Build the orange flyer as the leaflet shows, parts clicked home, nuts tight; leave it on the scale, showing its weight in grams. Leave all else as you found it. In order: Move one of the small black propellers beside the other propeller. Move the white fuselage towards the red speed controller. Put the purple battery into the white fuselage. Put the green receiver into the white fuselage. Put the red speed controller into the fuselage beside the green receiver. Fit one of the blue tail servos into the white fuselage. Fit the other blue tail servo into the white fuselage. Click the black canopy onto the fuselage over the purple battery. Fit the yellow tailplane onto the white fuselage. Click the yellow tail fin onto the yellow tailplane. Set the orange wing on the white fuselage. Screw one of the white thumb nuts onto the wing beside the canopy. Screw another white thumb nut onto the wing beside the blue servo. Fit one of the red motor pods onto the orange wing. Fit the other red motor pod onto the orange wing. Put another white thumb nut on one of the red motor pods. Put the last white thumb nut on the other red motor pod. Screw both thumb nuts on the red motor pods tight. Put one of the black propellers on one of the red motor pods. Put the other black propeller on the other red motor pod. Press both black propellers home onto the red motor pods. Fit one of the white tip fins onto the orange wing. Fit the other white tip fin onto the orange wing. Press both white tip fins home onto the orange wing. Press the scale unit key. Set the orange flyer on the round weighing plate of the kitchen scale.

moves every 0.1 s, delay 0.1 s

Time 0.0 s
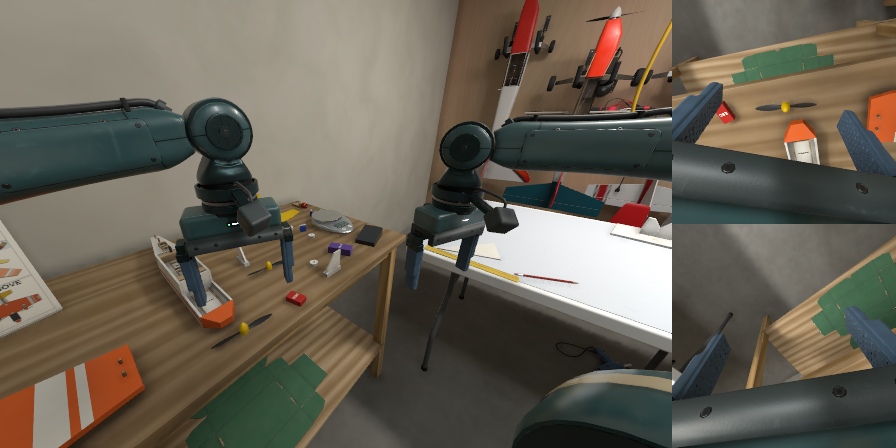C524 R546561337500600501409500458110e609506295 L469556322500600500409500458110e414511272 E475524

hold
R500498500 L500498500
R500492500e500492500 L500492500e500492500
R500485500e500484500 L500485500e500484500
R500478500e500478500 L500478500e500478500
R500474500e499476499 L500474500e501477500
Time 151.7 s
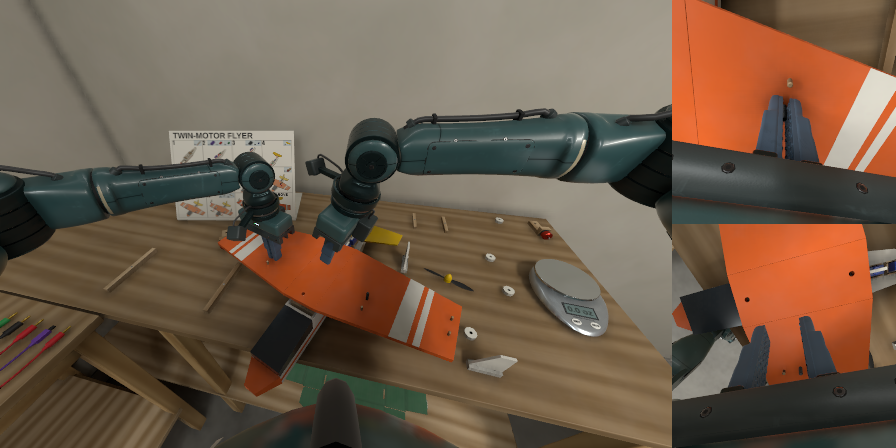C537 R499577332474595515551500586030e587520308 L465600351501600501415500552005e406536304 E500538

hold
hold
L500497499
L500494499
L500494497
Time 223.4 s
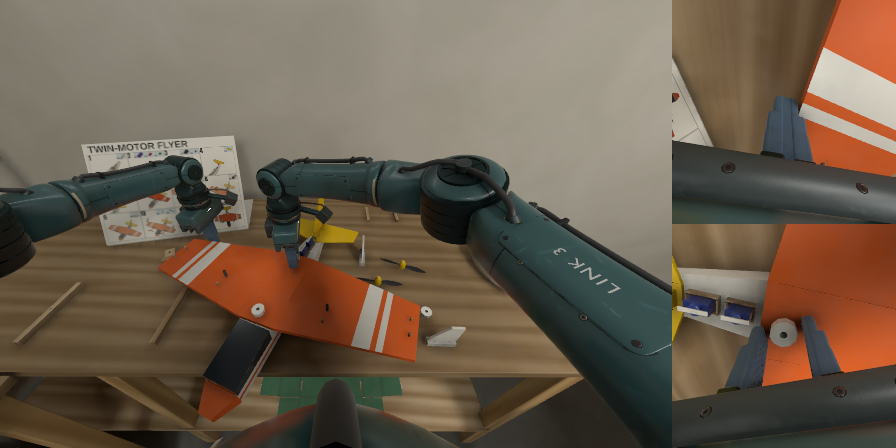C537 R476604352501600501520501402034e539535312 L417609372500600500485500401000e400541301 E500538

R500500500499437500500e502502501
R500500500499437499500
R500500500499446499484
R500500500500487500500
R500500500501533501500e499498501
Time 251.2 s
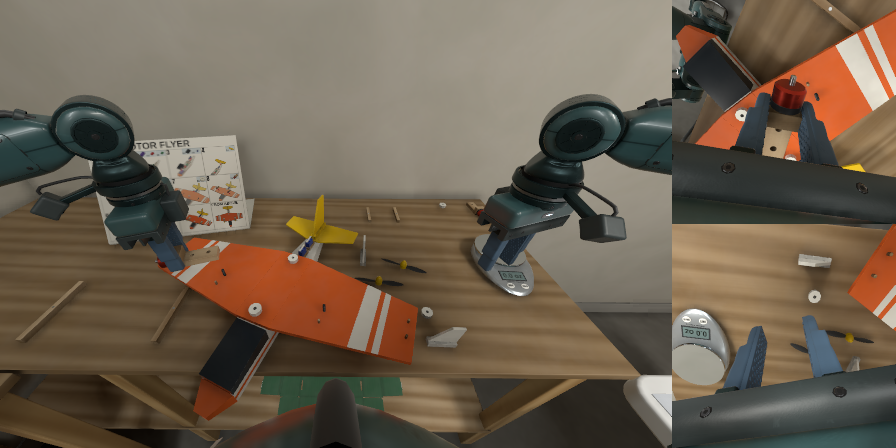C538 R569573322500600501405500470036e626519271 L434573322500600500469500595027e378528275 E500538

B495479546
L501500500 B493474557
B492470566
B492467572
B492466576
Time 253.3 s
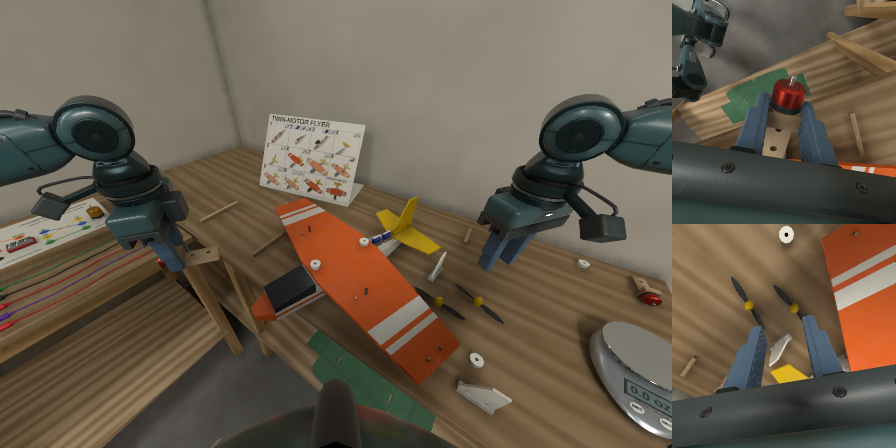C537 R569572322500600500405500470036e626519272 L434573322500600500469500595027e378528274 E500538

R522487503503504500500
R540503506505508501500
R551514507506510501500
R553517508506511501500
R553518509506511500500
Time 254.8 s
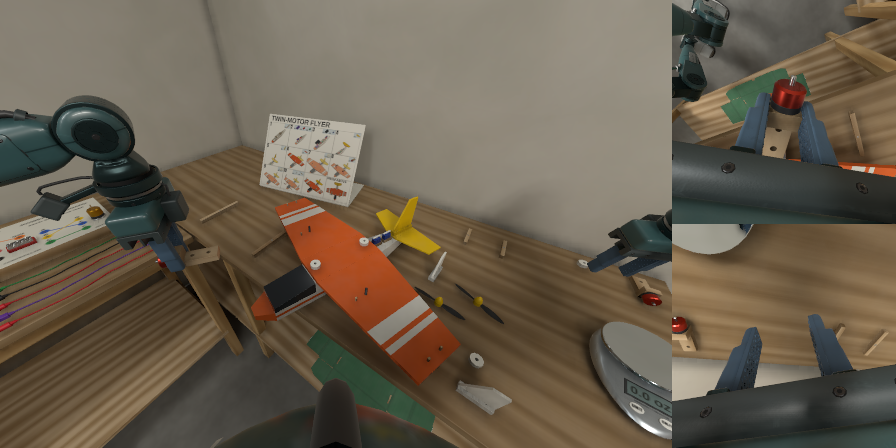C537 R643590333506596528402500521046e637540243 L434573322500600500469500595027e378528274 E500538

R554518509507511498500
R555518509507511497500
R555517509506511497500
R554517509506511498500
R553518509506510498500e496495527 Le500501500
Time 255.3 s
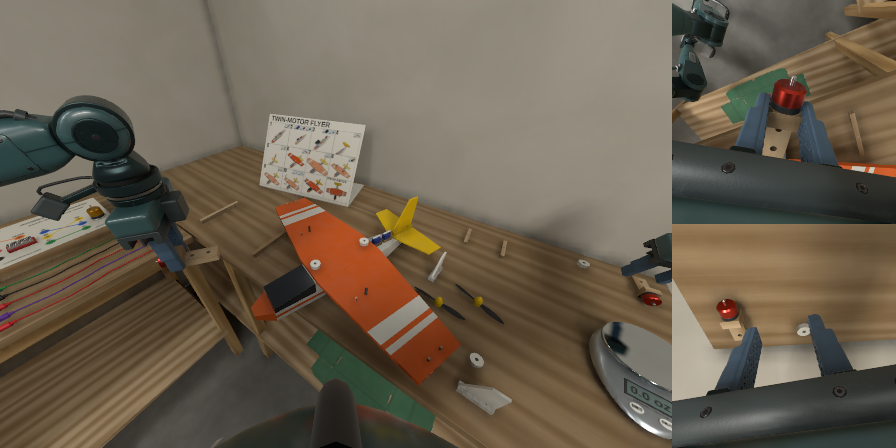C537 R673600336517592536408501540046e637540246 L434573322500600500469500595027e378528274 E500538

R549517509506510498500e494496531
R542514509506509498500
R526515506
R512515504502502499500
R502510503
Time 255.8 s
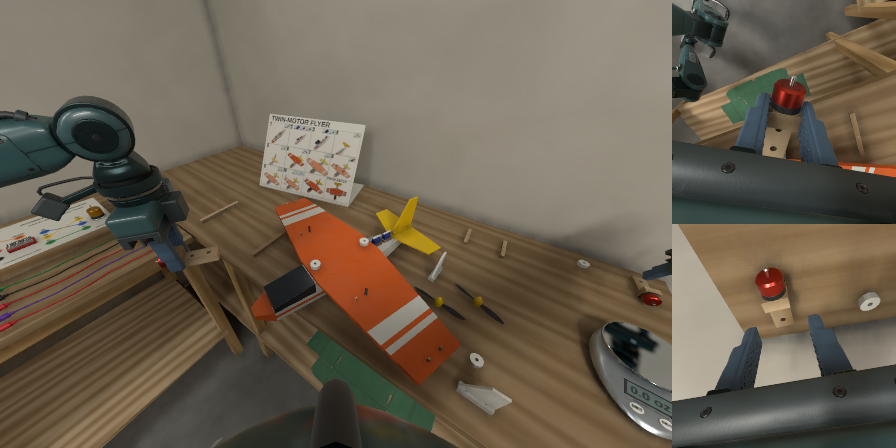C537 R693608339524589540414500552046e634540260 L434573322500600500469500595027e378529274 E500538

hold
R499500501
hold
R500502500
R501508499
R501514499
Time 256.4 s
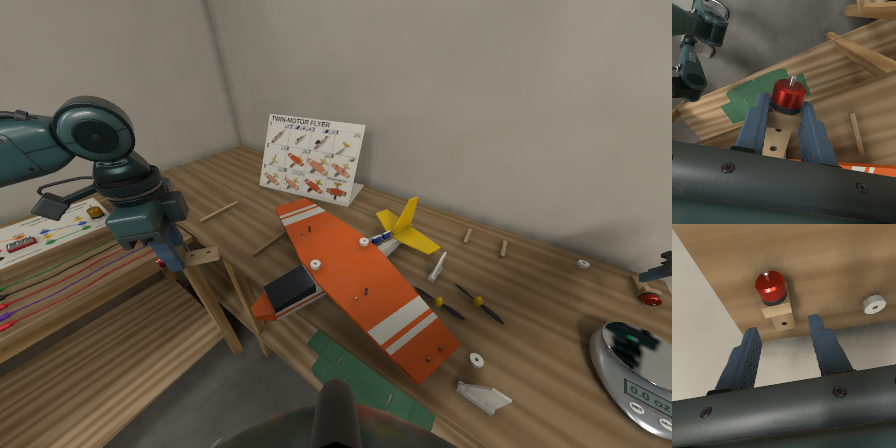C537 R693611339525588540415500552046e633541262 L434573322500600500469500595027e378529274 E500538

R501518499
R500519500
R500516500
R500511500
R500506500
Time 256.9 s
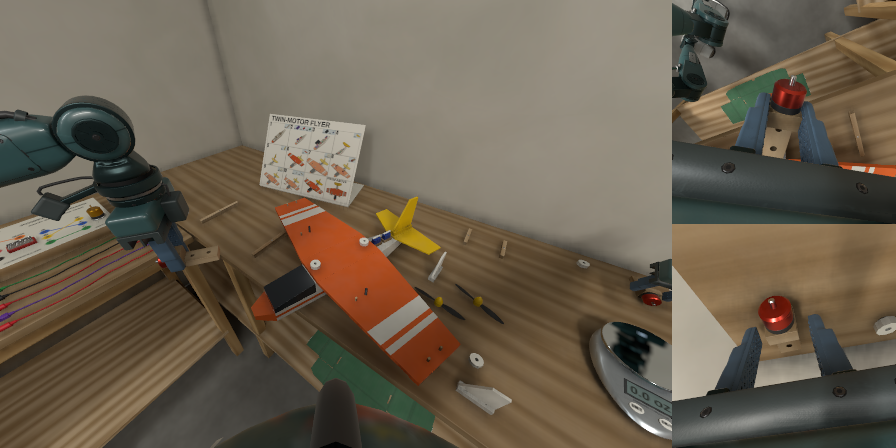C537 R693619339525588540415500552046e632545265 L434573322500600500469500595027e378529274 E500538

hold
hold
R500500500499500500477
hold
hold
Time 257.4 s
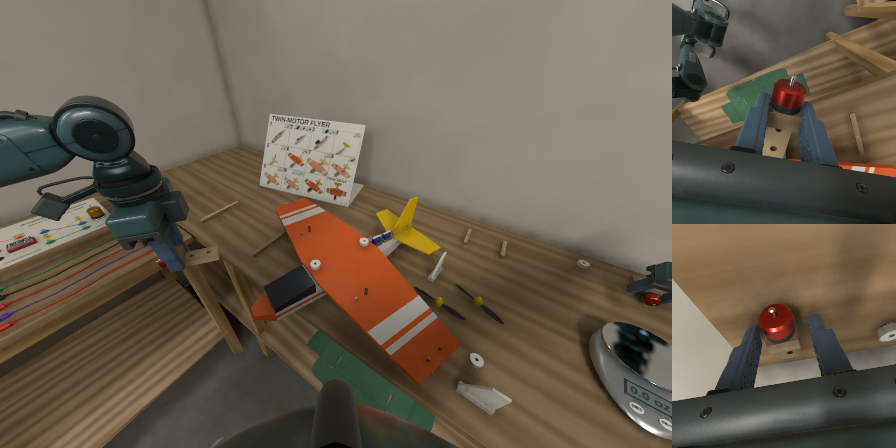C537 R694621339525588540415500552044e632546266 L434573322500600500469500595027e378529274 E500538

hold
hold
hold
R500500500500500500494
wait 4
R500489499 L500489500
R496480499 L502481504
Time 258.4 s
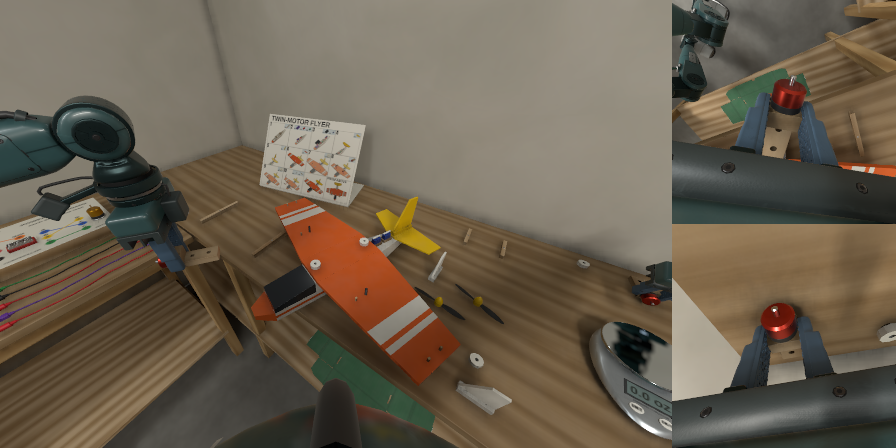C537 R694621339525588540415501552027e632546266 L434573322500600500469500595027e378529274 E500538

R482477498500501501500 L511485516500498500500
R466482497500503501500 L520497530500496500500
R455487496500504500500 L527507540500495500500e527492535
R449489496500504500500 L529512543500494500500
R447490496500504500500 L529513544501494500500
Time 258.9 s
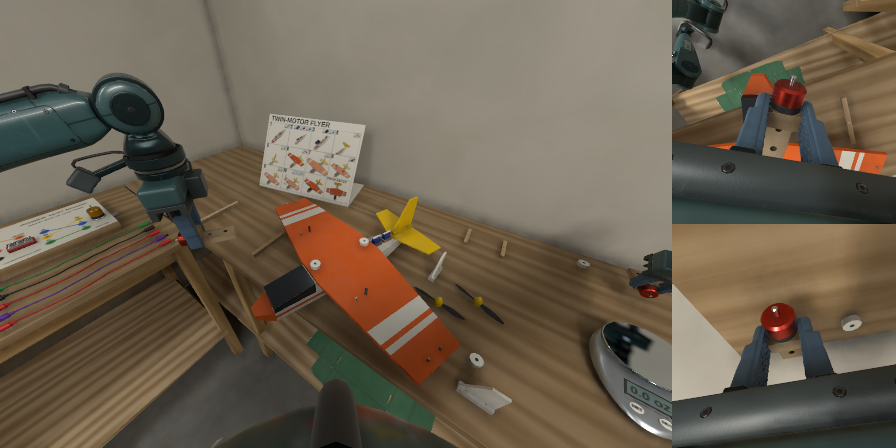C537 R681611338526588539416500555027e636540252 L441569333500600500464501593027e385525285 E500538

R446491497500504500500 L529514545501494500500
R446492497499504500500 L529515545501494500500
R447492496499503500500 L529515545501495500500
R447492496500503500500 L530514545501495500500e544504527
R447492496500504501500 L530514545501494500500e549503525
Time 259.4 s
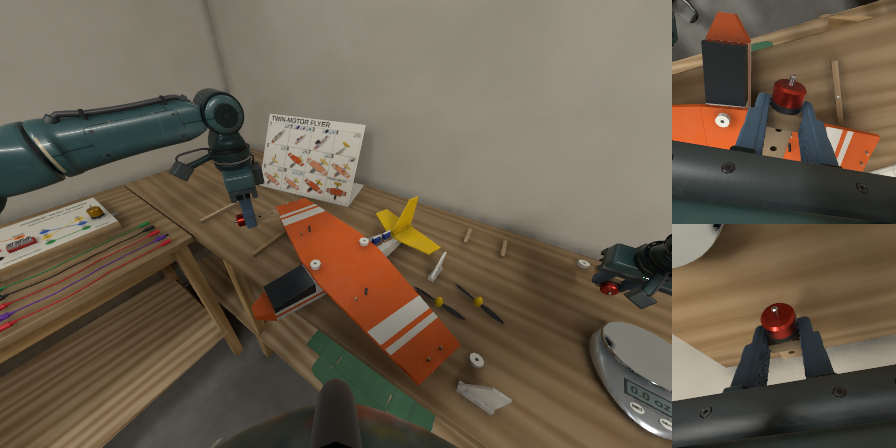C537 R654606336529588538420500560027e637541243 L456576356500600500455500589027e405526302 E500538

R447491497500504501500 L529514545501494500500
R447491497499504500500 L528514545501494500500
R448492497499504500500 L525513539501495500500
R451492496500504500500 L521512533501496500500
R451492496500503500500e495492523 L514513522
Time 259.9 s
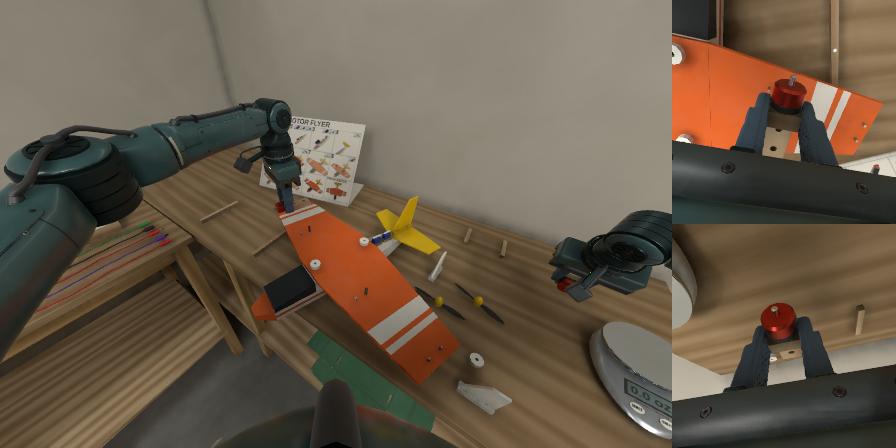C537 R626601335531588535425500566027e637540247 L471583378500600499446501584027e433530314 E500538

R449491496500503500500e493487529 L507515511501499500500
R448490497500504500500e491487535 L501512504
R448490497500504500500e488488538
R447491496500504500500e485487541
R448491496500504500500e481487543 L500500500
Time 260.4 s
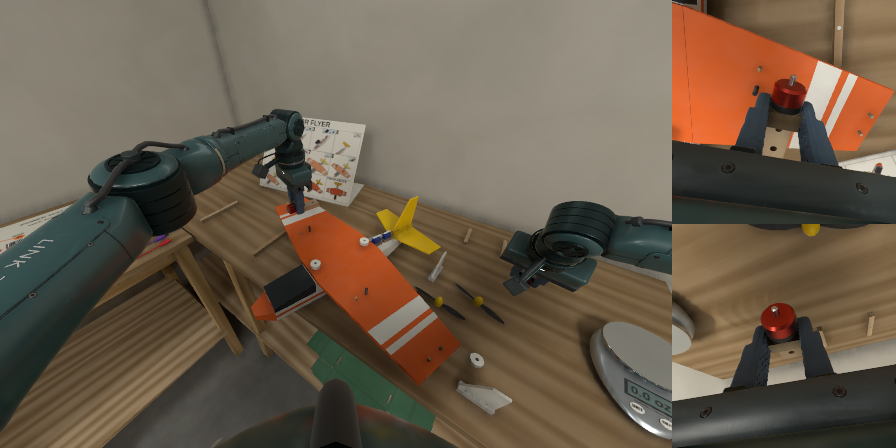C537 R599597333533588534429500571027e633534262 L475589384500600500444500583027e445534315 E500538

R448491497500504500500e477486544
R448491498500504500500e470486546
R447491497500504500500e465482545
R447490497500504500500e461484543
R448490497500504500500e459486539
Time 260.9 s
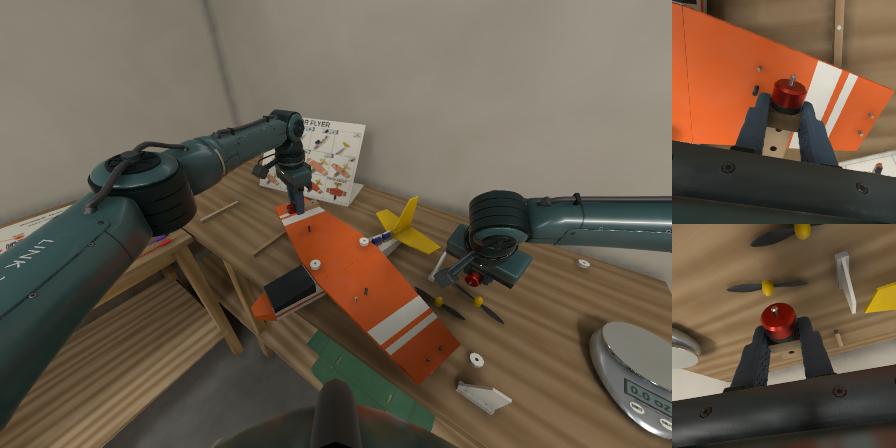C537 R571592331535588531434500576027e619527286 L475589384500600500444500583027e445535315 E500538

R448491497500503500500e455489536
R447491497501503500500e452492533
R447491497501504500500e451493529
R447491498500504500500e449494525
R447491498500504500500e450493520
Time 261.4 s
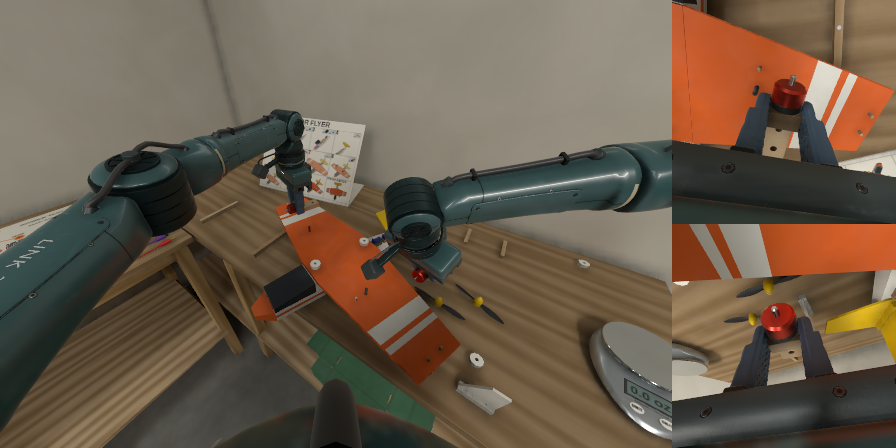C537 R543587329538588529440500580027e595521304 L475589384500600500444500583027e445535315 E500538

R450492497501503501500e450491514
R456494497501503501500e454487508
R470500498e466487503
R485509500500501500500e480493501
R496510501
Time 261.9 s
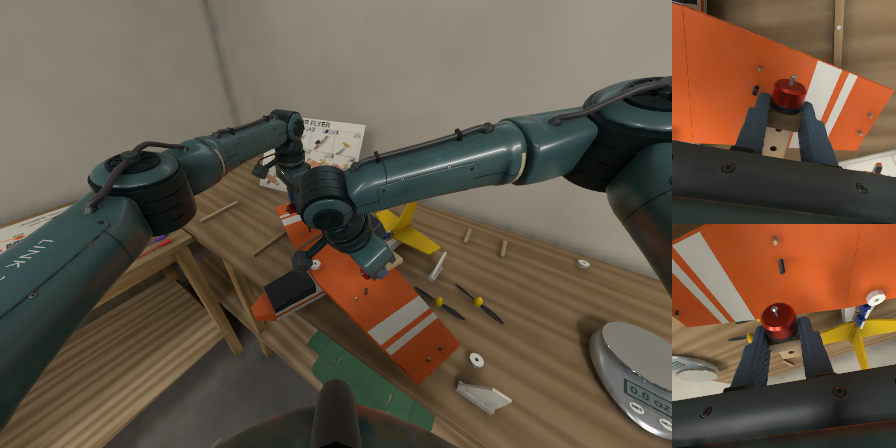C537 R520584328539588527445499583027e571516311 L475589384500600500444500583027e446535315 E500538

hold
hold
hold
R492503495 L498502492
R484505490500499500500 L497504484
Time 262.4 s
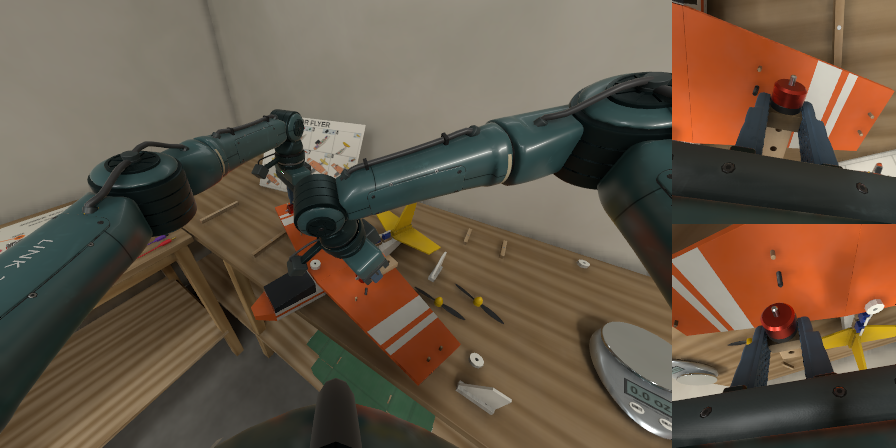C537 R518587328539588526445499583027e569516311 L475589384500600500444500583027e445535315 E500538

R477507487 L495505477
R477508487499499500500 L495506476500500500500
R484511491499499500500 L497509482
R492514496 L498512489500500500500e486502497
R498515499 L499513495e494503499
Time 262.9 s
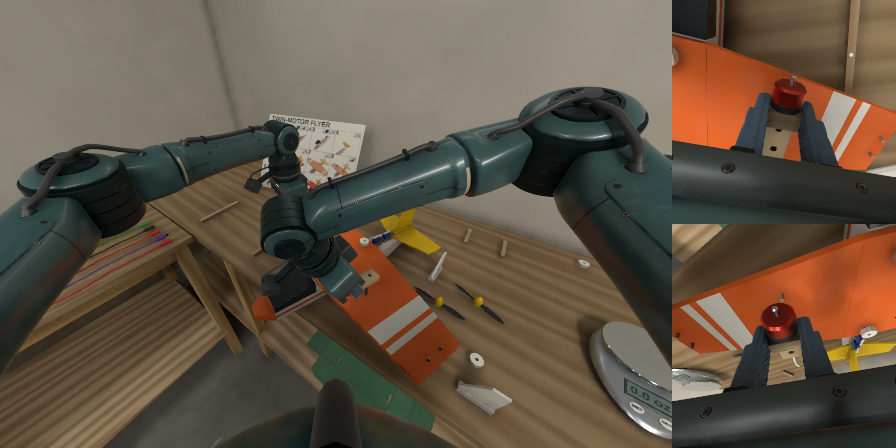C537 R509591322538588526444500583027e559519313 L473592374500600501444499583027e429534313 E500538

R499514500 L500512499e499504500
R500510500 L500510500e501503500
R500507500 L500507500e501503501
R500505500 L500505500
R500505500 L500505500
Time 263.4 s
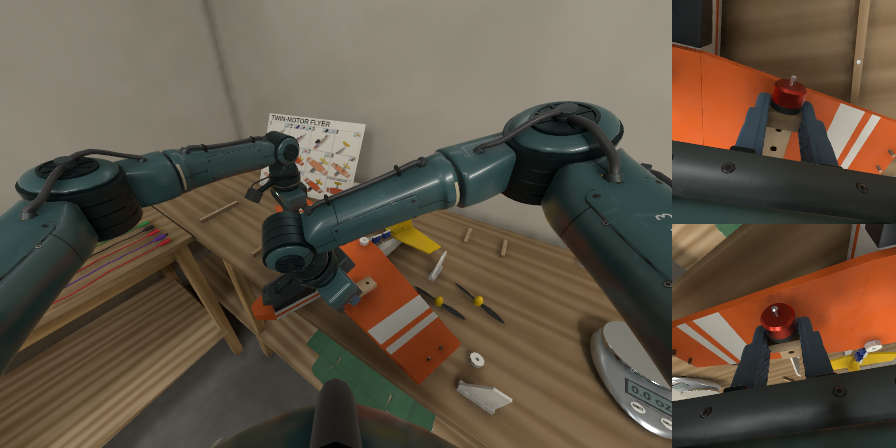C537 R508597322538589526444500583027e557522313 L473597373500600501444499583027e428536313 E500538

R500508500 L500508500
R500510500 L500510500
R500511500 L500511500
R500510500 L500510500
R500506500 L501506500
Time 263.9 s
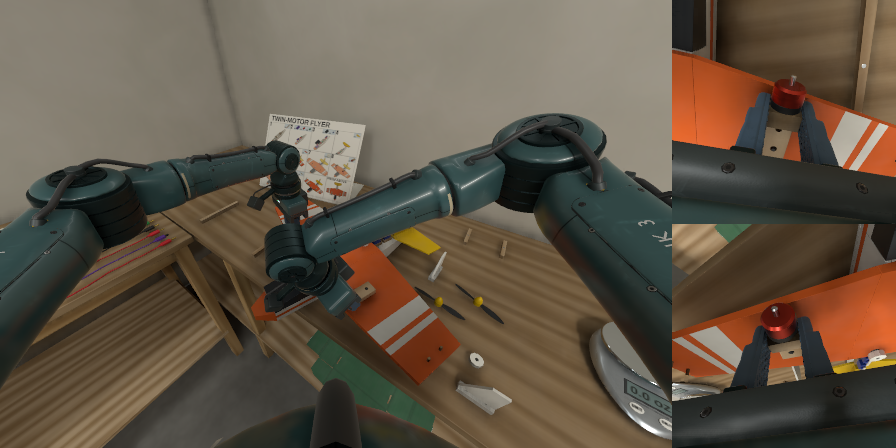C537 R508602322538589526444500583027e557525314 L473602373500600501444499583027e428539313 E500538

R500502500
L500500500
hold
R500500500500500500510 L500500500500500500510
R500500500500500500509 L500500500500500500509
hold
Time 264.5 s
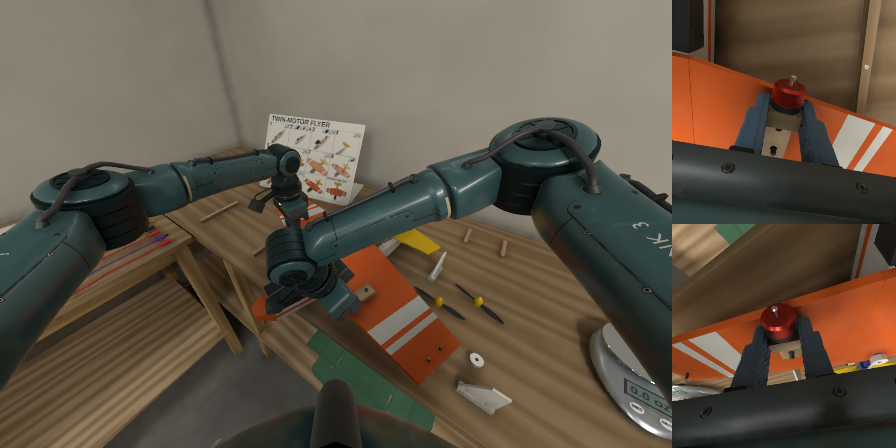C537 R508603322538589526444500583030e556526314 L473603373500600501444499583032e428539313 E500538

hold
R500499500 L500499500
R500493500 L500493500
R500486500 L500486500
R500484500e500487497 L500484500
R500486499e500488497 L500485500
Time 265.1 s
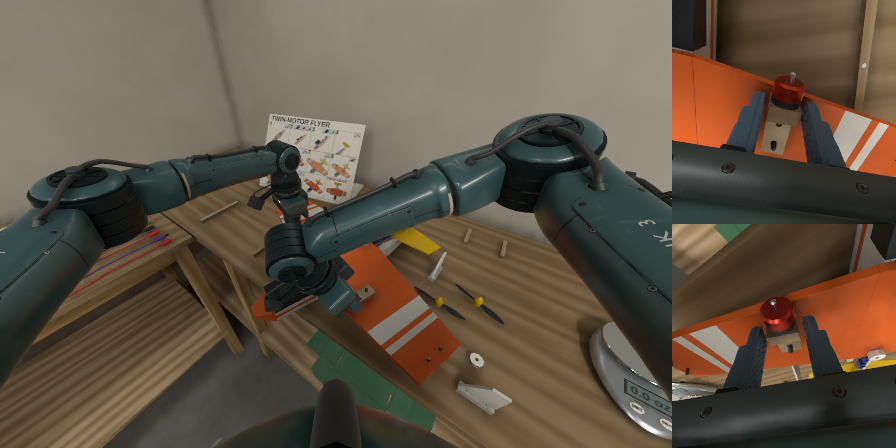C537 R508600322538589526444500583036e557524314 L473601373500600501444499583036e428538313 E500538

R501482500 L500482499
R505478501499498500506 L498477497
R519483505496490502500 L488475484500498500500e478483493
R534494509492481505500 L477478471500495500500e460483486
R545502512490475506500 L470482462499494500500e452485480
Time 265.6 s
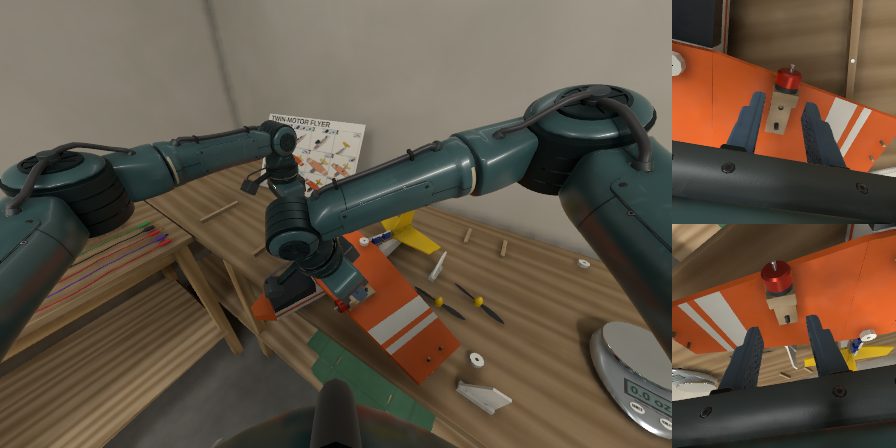C537 R511591323536590527439501579042e563518312 L471590371500600501444499583036e424532312 E500538

R549506512489473506500 L469485458499494500500
R550508512489472507500 L467486456499494500500
R550508512489472507500 L466486456499494500500
R551508511489472506500 L466486456499494500500
R551508511488472505500e548512464 L467486456499494500500
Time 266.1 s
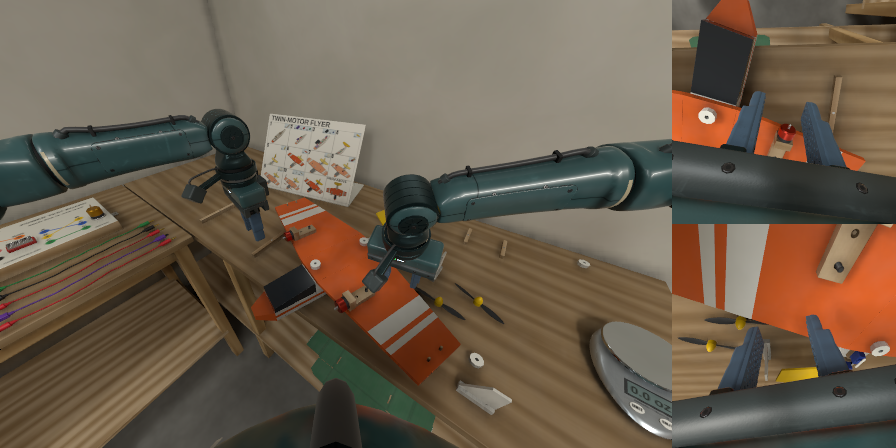C537 R536593329512597522409502541042e601522301 L455581350500600501435499576036e399527299 E500538

R552507511487472502500 L468487456499494500500
R552506511488472500500 L469487459499494500500
R553506511488471498500 L473489465499495500500
R554506511487471498500 L478491471499496500500e481498471
R554506512487472498500 L485494480499497500500e488499480
